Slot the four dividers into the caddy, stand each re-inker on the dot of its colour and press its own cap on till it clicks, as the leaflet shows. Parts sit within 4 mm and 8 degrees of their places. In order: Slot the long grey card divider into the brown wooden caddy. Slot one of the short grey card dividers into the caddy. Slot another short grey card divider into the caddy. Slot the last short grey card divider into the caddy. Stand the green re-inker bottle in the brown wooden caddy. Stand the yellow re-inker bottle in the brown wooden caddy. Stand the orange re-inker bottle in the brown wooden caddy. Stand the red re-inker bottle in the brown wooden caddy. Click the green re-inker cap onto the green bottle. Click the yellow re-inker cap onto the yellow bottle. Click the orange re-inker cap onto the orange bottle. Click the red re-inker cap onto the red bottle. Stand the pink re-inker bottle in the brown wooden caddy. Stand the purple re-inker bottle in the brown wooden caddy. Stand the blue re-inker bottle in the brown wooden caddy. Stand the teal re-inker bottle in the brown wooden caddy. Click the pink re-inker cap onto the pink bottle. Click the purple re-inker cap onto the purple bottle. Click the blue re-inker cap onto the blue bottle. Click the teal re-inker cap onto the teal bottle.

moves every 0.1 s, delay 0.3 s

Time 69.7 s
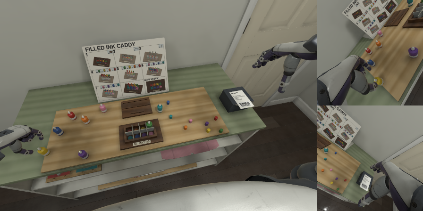C553 R587576337500600500478500597096t515488623i521606624m504606625r487607622l472604602e634521242 L377636303500600500479500402026t515482624i515425625m506457574r490460566l478461560e361551207

hold
hold
hold
L501510499
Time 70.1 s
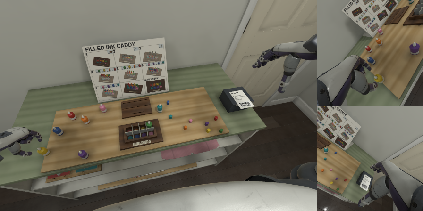C553 R587576337500600500478500597096t515488623i521606624m504606625r487607622l472604602e633521242 L375638303500600500479500402026t515482624i515425625m506457574r490460566l478461560e361551208

L501519499
L501525499
L500523500
L500515499
L500506500
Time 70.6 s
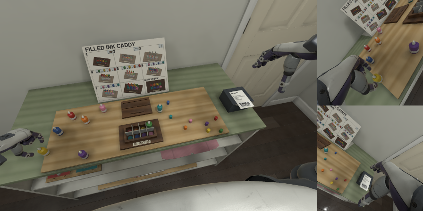C553 R587576337500600500478500597096t515488623i521606624m504606625r487607622l472604602e633521242 L375642302500600500479500402026t515482624i515425625m506457574r490460566l478461560e360553209

L500500500500500500500
Lt500495500i500505500
hold
L500500500i500505500
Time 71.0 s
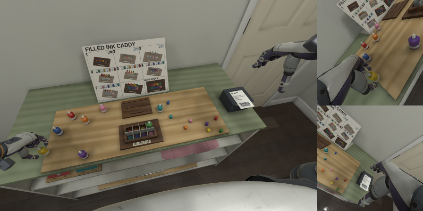C553 R587576337500600500478500597096t515488623i521606624m504606625r487607622l472604602e634521242 L375648302500600500479500402026t515482624i515425625m506457574r490460566l478461560e360556210

Lt500496500i500505500
Li500505500
Lt500497500i500505500
Lt500496500i500505500
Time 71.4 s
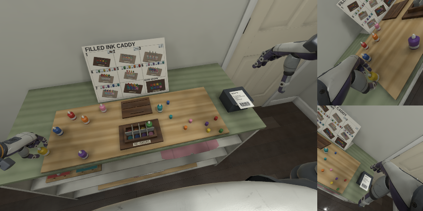C553 R587576337500600500478500597096t515488623i521606624m504606625r487607622l472604602e633521242 L375648302500600500479500402020t515478624i515429625m506457574r490460566l478461560e360556210

Li500506500
L500498500t499500500i500502499
L500490500t500495499i501506498m500500499r500500499l501500499
L500478500t501489497i502510496m500500497r500500497l501500497
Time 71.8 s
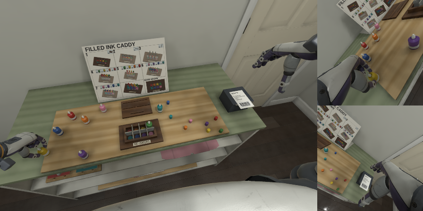C553 R587576337500600500478500597096t515488623i521606624m504606625r487607622l472604602e633521242 L375648302500600500479500402014t515475624i515434626m506457574r490460566l478461560e360556210

L500464500t501486496i501512496
L503456501i501511497m500500497r500500497l501500497
L516458505i501512497m500500497r500500497l501499498
L532467509t501488497i502512497m500500497l501499498
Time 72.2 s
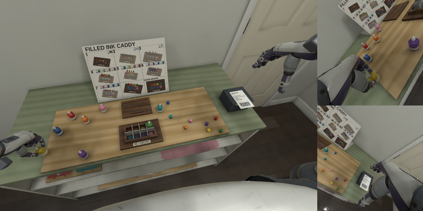C553 R587576337500600500478500597096t515488623i521606624m504606625r487607622l472604602e634521241 L376644302500600500479500402013t515474624i516436625m506457573r490460565l479461558e361554209

L545481512m500500497r500500497l500500498
L551493514
L554498515m500500497r500499497l500500498
L555499515
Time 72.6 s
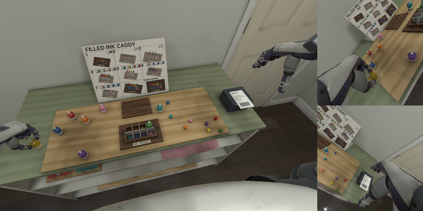C553 R587576337500600500478500597096t515488623i521606624m504606625r487607622l472604602e633521242 L381628304500600500479500402012t515473624i515436625m506456569r490460561l479460555e361549206

L555498515m500500497r500499498l500499498e500530534
L555499515
L555498516m500499498r500499499l500499499
L555499515
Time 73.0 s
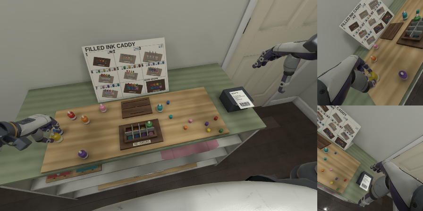C553 R587576337500600500478500597096t515488623i521606624m504606625r487607622l472604602e633521242 L402626310500600500479500402012t515473624i515436625m507456566r490459558l479460553e360558215

L554498515
L554499514m500499499r499499499l500499499
L555499514e525531552
L555499515e529527552
